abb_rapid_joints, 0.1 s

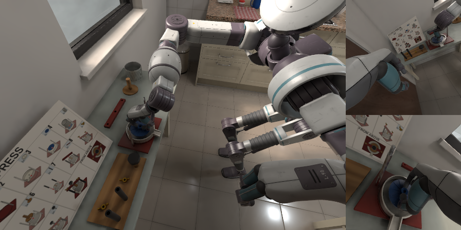R joints 129 7 -101 96 57 -92 111, 746 171 46, 0 -1 -100, 94 -35 0, 10, tips 25 36 133, 27 77 135, 9 56 79. L joints -19 67 102 131 97 -97 18, 385 543 331, 0 0 -100, -100 0 0, 28, tips 21 -34 153, 30 -82 155, 6 -82 154. Torso joints 287. Base. Camera 587 640 715, -1 -64 -77, -100 -2 2
T_ROB_R: MoveAbsJ [128.9,7.5,-101.3,95.6,57.2,-92.0,110.8], vmax, fine, tool0;
T_ROB_R: g_MoveTo 10.3;
T_ROB_R: Set_thumb [25.1,36.1,133.1];
T_ROB_R: Set_index [26.7,77.3,135.0];
T_ROB_R: Set_middle [9.1,56.2,78.7];
T_ROB_L: MoveAbsJ [-18.5,66.6,101.5,130.8,97.1,-97.4,17.9], vmax, fine, tool0;
T_ROB_L: g_MoveTo 28.2;
T_ROB_L: Set_thumb [21.5,-33.5,152.9];
T_ROB_L: Set_index [29.6,-81.9,154.6];
T_ROB_L: Set_middle [5.8,-82.5,154.3];
Set_torso [286.7];
Set_base [0.0,0.0,0.0];

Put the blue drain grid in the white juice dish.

T_ROB_R: MoveAbsJ [128.0,7.5,-101.3,94.7,57.6,-91.6,110.0], vmax, fine, tool0;
T_ROB_R: g_MoveTo 0.0;
T_ROB_R: Set_thumb [25.9,41.0,131.2];
T_ROB_R: Set_index [27.4,73.0,133.1];
T_ROB_R: Set_middle [9.1,56.3,78.7];
T_ROB_L: Set_thumb [21.7,-34.2,153.1];
T_ROB_L: Set_index [29.6,-82.1,154.6];
T_ROB_L: Set_middle [6.0,-81.9,154.1];
Set_base [0.0,-0.1,0.0];
